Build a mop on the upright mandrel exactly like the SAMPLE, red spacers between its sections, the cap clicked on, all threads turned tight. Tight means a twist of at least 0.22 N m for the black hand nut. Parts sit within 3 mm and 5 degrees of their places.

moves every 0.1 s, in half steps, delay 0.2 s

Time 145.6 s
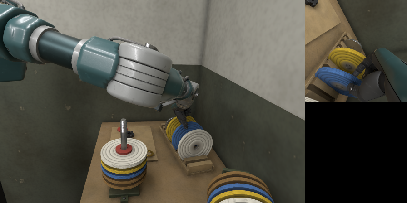C521 R537594431538592510474500597007t515531624i515562625m507543574r490540566l478539560e494521335

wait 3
Rt500503500i500498500
Rt500505500i501495500
Rt500505500
Rt499504500i500495500
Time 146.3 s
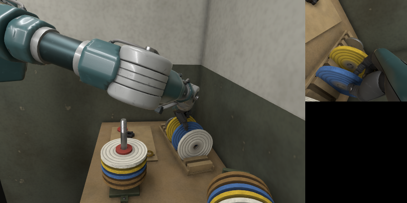C521 R538596431538592510474500597007t515531624i515562625m507543574r490540566l478539560e494521335

Rt500504499i500495499
Rt501514495i502486495m500500498r500500497l501500498
Rt503523491i504478490m500500497l501500497
Rt503524489i505476488m500500497r500500497
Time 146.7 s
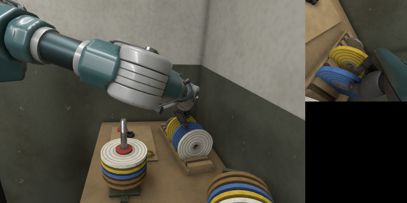C521 R538596431538592510474500597001t515535625i516559626m507543574r490540566l478539560e494521335

Rt502525489i503475488m500500497r500500497l501500497
R496494500500498500500m500500497r500500497
R496484500i504476489m500500497r500500497l500500498
R496470500m500500497r500500497l500500498
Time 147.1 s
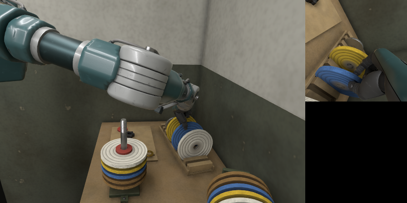C521 R538596431538592510474500597000t516536624i517557625m507544570r490540563l479539557e494521335

R496458500
R494446502t503525490m500500497r500501497l500501498
R492436502498502500500
R488426505494512506500e506460498
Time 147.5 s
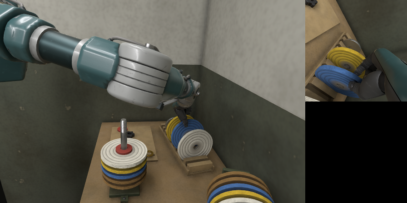C521 R538592431538592511473500596000t515536624i516557625m507544567r490540559l479539554e494520334

R479418509487524515500m500501498r499501499l500501499e511448513
R467416516480544529500e516436531
R457418518474562541500e518436545
R451428513471576547500r500501499l500501499
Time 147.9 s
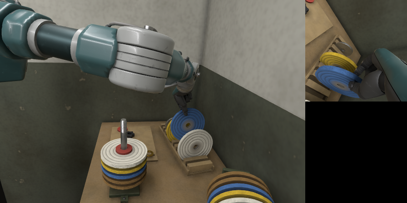C521 R536578432534594504481502598000t515536624i516557625m507544564r490541557l479541552e495512333

R450436505471582549500
R448448493473584549500
R447450481475584547500
R446456465476584545500e498470500
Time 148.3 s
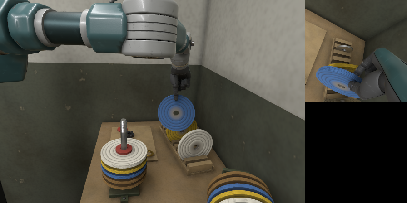C521 R525564433499598479524521595000t515537624i516557625m507545563r490542556l478542551e498500342

R445460451474586545500e495470486
R445466435471584547500e492476472
R446470423469582548500
R451478409471580553500
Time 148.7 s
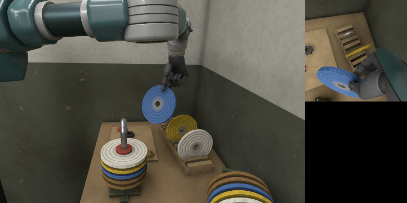C521 R513554427455586477561549563000t515537624i516557625m507545563r490542556l478542551e497494342

R453484401475578559500
R460494392483576563500
R464502386491576564500
R470514380501576564500
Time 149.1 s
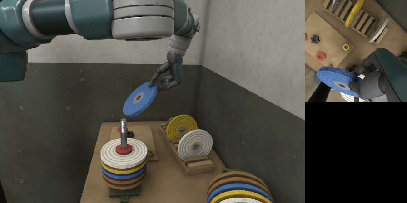C521 R502549411420561498560579515000t515536624i516557625m507545563r490542556l478542551e494494330

R472522380511574563500
R476530387519566555500
R475534401522554543500
R480530431515534525500
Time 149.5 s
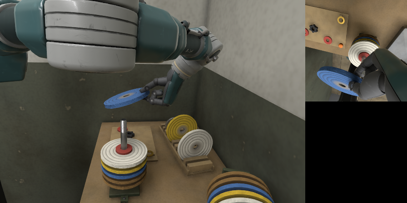C521 R496549389413522543521597493000t515536624i516557625m507545563r490542556l478542551e480502305

R484522459507516512500
R491510485
R494504496
hold
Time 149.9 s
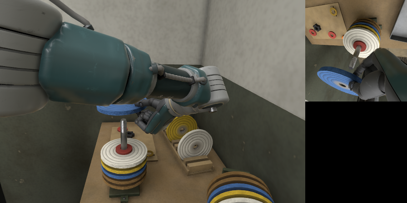C521 R493554374425500566500600500000t515536624i516557625m507545563r490542556l478542551e466505292

hold
hold
R502514500504500502500
R506530500506500504500
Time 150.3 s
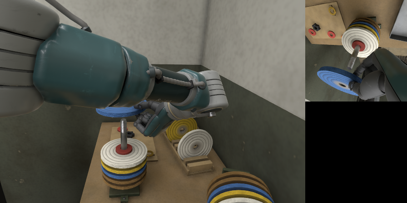C521 R493555373426498567499600501000t515536624i516557625m507545563r490542556l478542551e465505291

R506542500506500506500
R504538500
R500534500502502502500
R496526500
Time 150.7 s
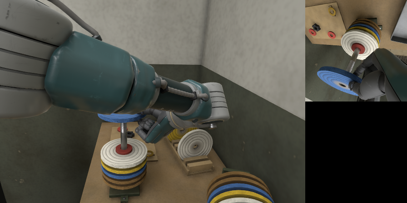C521 R494560373425495566496600504000t515536624i516557625m507545563r490542556l478542551e468506293

R494522502t505525489r500501500
R494518502
R494514504
R494510504
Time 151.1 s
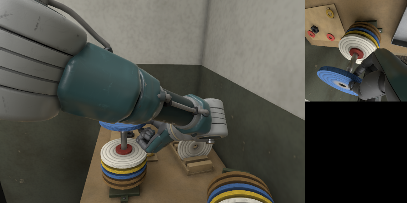C521 R494566373426493567495600505000t515536624i516557625m507545563r490543556l478542551e469507295

R496512502
R498516500e512498509
R498512500
R498504500
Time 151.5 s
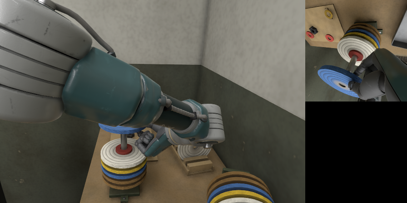C521 R494569373426494567495600505000t516536624i516557625m507545563r490543556l478542551e470507295

hold
hold
hold
R498508502498500498500
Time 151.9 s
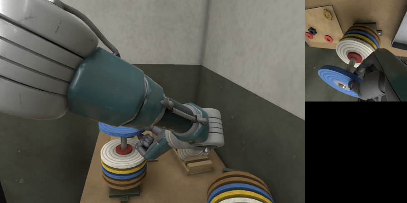C521 R494571373426494567495600504000t516536624i516557625m507545563r490543556l478542551e471507296

R498522502494500496500
R498540502492500492500
R496550502493500490500
R496550502492500492500
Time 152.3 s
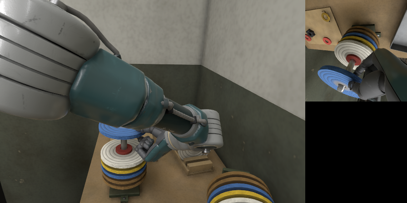C521 R494574373426497567497600502000t516537624i516557625m507545563r490543556l478542551e471507297

R496544502492500492500t503525490
R496536502494500494500
R496528500494500494500
R498520500
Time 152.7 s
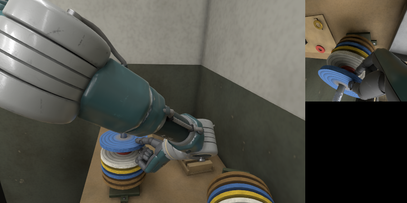C521 R494583373426504567503600498000t516536624i516557625m507545563r490543556l478542551e473509299

R498512502
R498506502
hold
hold
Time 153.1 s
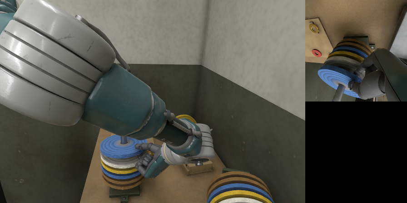C521 R494588373426507567505600495000t516536624i516557625m507545563r490543556l478542551e474510300

hold
Rt501513495i502487495
R498496500t500499500i500499500
R500496498i500501500
R502494496t500499500i500501500
R508494492t501499500i500501500
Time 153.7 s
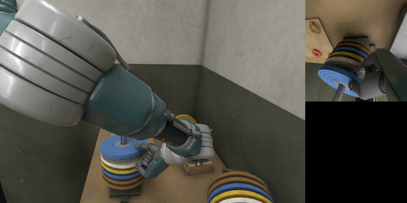C521 R494588373426507567505600495001t516535624i516558626m507545563r490543556l478542551e474510300

R515492487t501497500i500501499
R523488477t500492500i500507499m500500502r500498503l501498502
R533484476500498498500t499487500i499514499m500499507r500497504l500499503
R544478496493482488500t499484500i500519499m499500505r500498507l501498506
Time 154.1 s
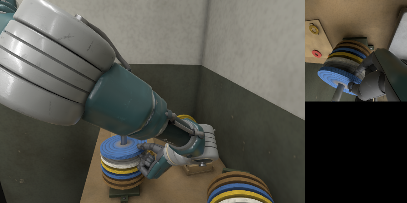C521 R496588371426507567505600495005t516533625i515562626m507545563r490543556l478542551e474510300

R551478529487464477500t500483500i500517500m499500506l500499504e551490555
R548484573486442461500t500488500i500509501m500499505r500500504l500500502
R539494602489426451500r500500502l500500502
R524500619497418446500m500500502r500500502
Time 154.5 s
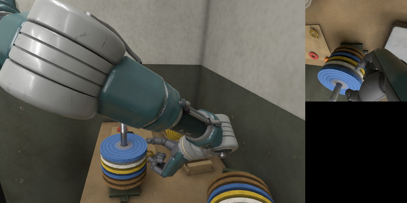C521 R504584370420516558514599492031t515516625i515581625m506544569r490540563l479540556e479509304

R512502619507416446500m500500501
R496504616519414451500r500500501l500500501e539490586
R482504611524414457500e532490580
R466504604528412463500l501500501
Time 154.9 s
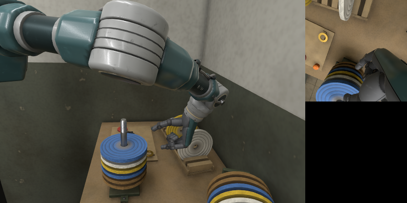C521 R510585390412547510548588507039t515510625i515584626m506543574r490540565l478540558e492507324

R455504598532412470500
R441508589531410474500
R432512580531410478500e509512547
R424516572533408482500e508510542
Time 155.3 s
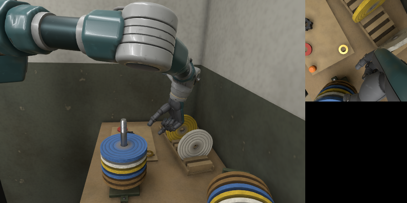C521 R507587408431568475552571548039t515509625i515584626m506543574r490540566l479540559e497506338

R421524562533408486500
R419532554535408488500
R419534548537408490500
R420540542538408496500e497546524
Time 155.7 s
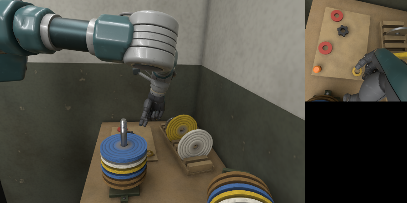C521 R495590423465584458517550585039t515509625i515584626m506543574r490540566l479540559e499508347

R422548538538408502500e494552528
R426556536538408506500e490564532
R428564534538410510500e484576535
R436572529533420514500e480578541
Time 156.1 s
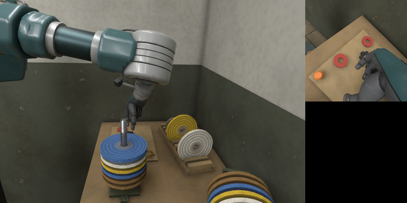C521 R479599434497595470454525585039t515509625i515584626m506543574r490540566l479540559e498517353

R449576523525434515500e476576541
R467562514517456511500
R482542507510478505500
R494520502504492500500
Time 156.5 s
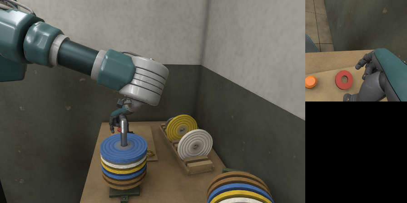C521 R467614441499600491414504551039t515509625i515584626m506543574r490540566l479540559e495532361

hold
hold
R498500500
hold
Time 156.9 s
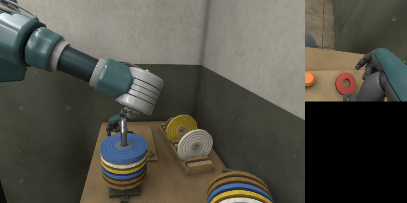C521 R464620442498600496409500542039t515509625i515584626m506543574r490540566l479540559e492537364

R498506500
R498518500
R498526498
R498528498
R498524500
R496520500
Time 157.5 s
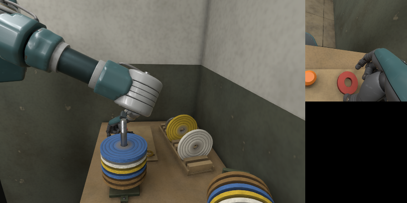C521 R464623442498600496409500542039t515509625i515584626m506543574r490540566l479540559e492539364

R498514502
R496510500
hold
Rt499506500i500496500
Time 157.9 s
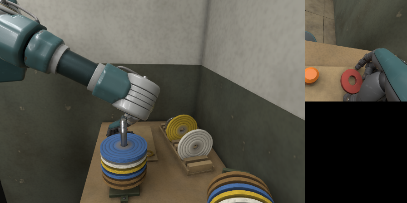C521 R464627442498600496409500542039t515509625i515584626m506543574r490540566l479540559e490541365

R498506500t500515499i501488499m500500497r500500497l500500498
Rt501523497i502480497
Rt501520497m500500497r500500497l500500497
Rt500514498i501490499m500500497r500500497
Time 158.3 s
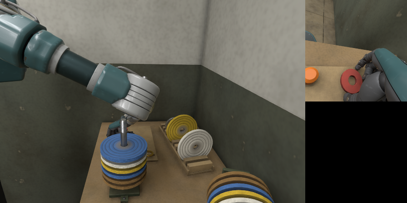C521 R464627442498600496409500542033t515513625i515580626m506543572r490540564l479540558e490542365

R496502500t500508500i500496500m500500497r500500497l501501498
R496498498m500500497r500500497l501501498
Rt500509499m500500497r500500497l500501498
Ri500494499m500500497r500501497l500500498
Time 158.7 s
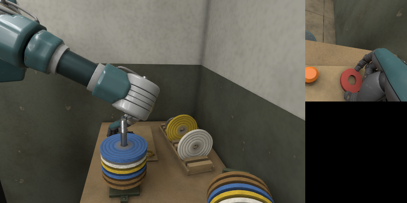C521 R465627442498600496409500542031t516514624i515578625m506543569r490540561l479540556e490542365

Rm500501498l500500498
Rt500507499i501492499m500501498
hold
Rr499502500l500501500
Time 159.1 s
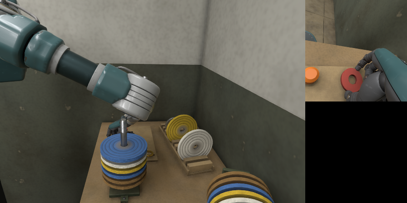C521 R464627442498600496409500542031t515515624i515580625m506544565r490541558l479541553e490541365

hold
R498496502
R498490502
R498480502
R498470500e510478497
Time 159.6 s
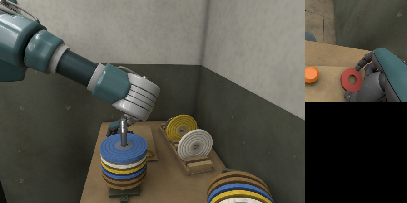C521 R464627442498600496409500542031t515515624i515579625m506544564r490543558l478542552e490541365

R498460498
R500452494
R503438482
R508420464500502500500
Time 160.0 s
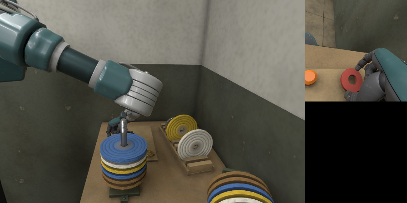C521 R464621442498600496409500542031t515515624i515579625m506544564r490543558l478542552e492538364

R513408447500504500500e518442433
R518406431500504502500
R520408423500506502500
R522410419500506502500
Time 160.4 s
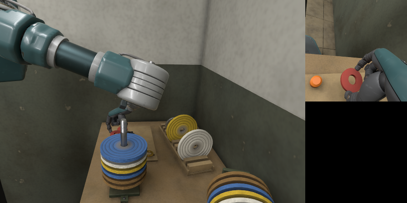C521 R466607435498600496410500543031t515515624i515579625m506544564r490543558l478542552e495529354

R522408423500506502500
R520406427500508500500e481444413
R518404431498508500500
R516400433498510500500
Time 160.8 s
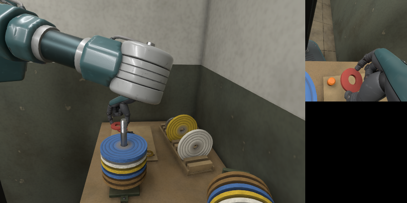C521 R471590421497600497411499546031t515515624i515579625m506544564r490543558l478542552e494519334

R516400435498510500500
R516402433498508500500
R516412435496508500500
R513426437496506500500
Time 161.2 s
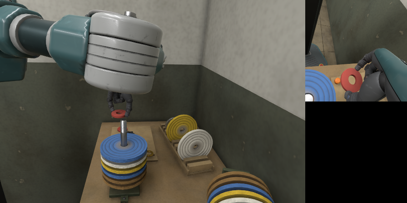C521 R475568405497600497415499553031t515515624i515579625m506544564r490543558l478542552e488509317

R511448447498504500500
R508472460498502500500t501507500i500493500
R505488478
R500496492
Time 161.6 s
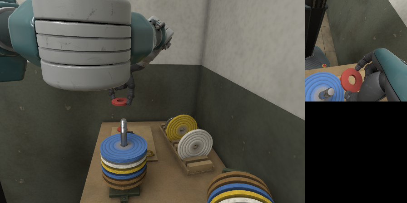C521 R478553392497600497417499556031t515515624i515579625m506544564r490543558l478542552e480504306

hold
hold
R503514486
R507528474
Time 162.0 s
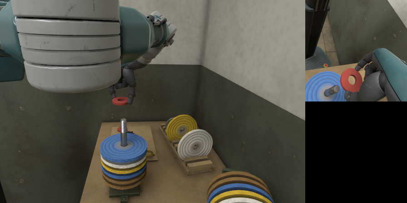C521 R479551389497600496418500557032t515515625i515579626m506544564r490543558l478542552e478503304

R510542470
R507546478
R502540492
R498528502
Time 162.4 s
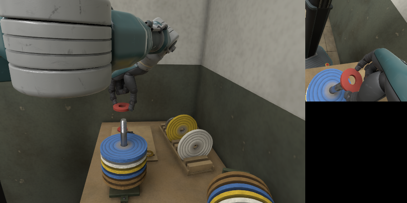C521 R481556385497600496418500557032t516515625i515579626m506544564r490543558l478542552e476505301

R496520508
R494518508
R496520504
R498522502498500502500e506496504
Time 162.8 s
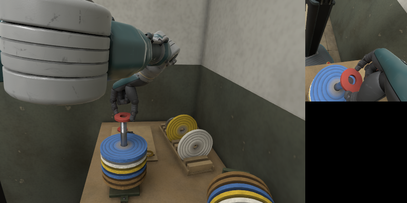C521 R482563384497600496418500557032t516515625i515579626m506544564r490543558l478542552e476506301

R500528502490500505500e515502517
R502532504483500511500e526510531
R502546506475500517500e537518548
R502554508471500520500e541522556
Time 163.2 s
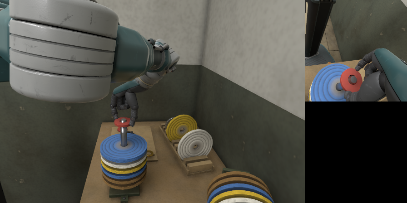C521 R482568385495600493418500557032t516515625i515579626m506544564r490543558l478542552e478506303

R502554508471500518500e539522558
R500548506475500517500
R500538504481500511500
R498530502485500509500
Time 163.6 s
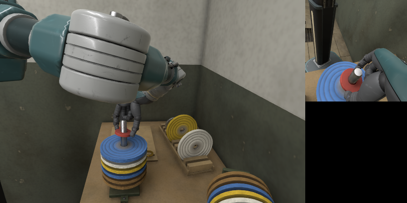C521 R482578385482595475418500557032t516515625i515579626m506544564r490543558l478542552e486510314

R498520502492500506500
R498514502496500502500
R498506502498500500500
hold
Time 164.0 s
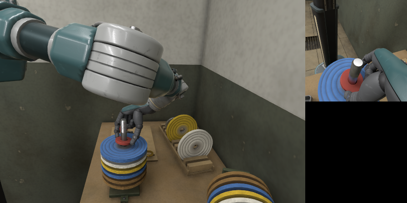C521 R482584385475590465418500557032t516515625i515579626m506544564r490543558l478542552e489514320

Rt499508499i501493499
hold
hold
R498498500t500504500i500497500
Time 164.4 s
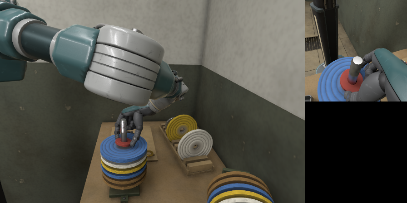C521 R482585385475590464418500557032t516515625i515579626m506544564r490543558l478542552e489514321

R498496500t501500500i499500500
Rt501499500i500501500
R498494502t500498500i500501500
R500488506t500497500i500502500
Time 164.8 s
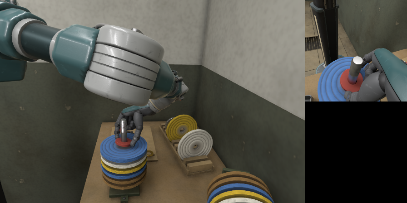C521 R482585385475590464418500557032t515515625i515580625m506544564r490543558l478542552e489514321

R503480512i500502500m500499504r500500502l500499502
R511468523m500499507r500498506l501497503
R516462529m500499507l501498504
R513472523m500500505r500500503l500500502
